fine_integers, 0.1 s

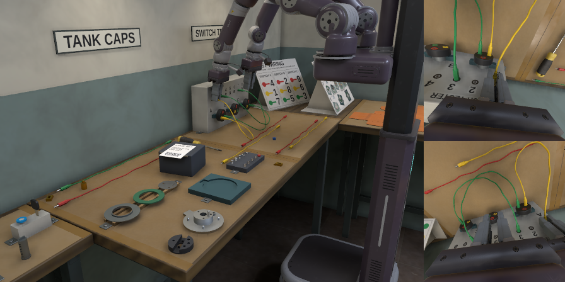R 471 -16 194, 18 -2 -98, 14 99 0, 18. L 559 114 157, 17 0 -99, -1 100 0, 10. Base. Camera -230 1371 468, 51 -79 -32, -84 -54 -2
47119,-1596,19433,2116,29550,-119,1752,55902,11359,15656,-139,29724,13,952,0,0,0

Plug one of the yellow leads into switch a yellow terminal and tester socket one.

47077,-1591,19455,2115,29539,-109,1752,55958,11339,15718,-160,29625,11,47,0,0,0
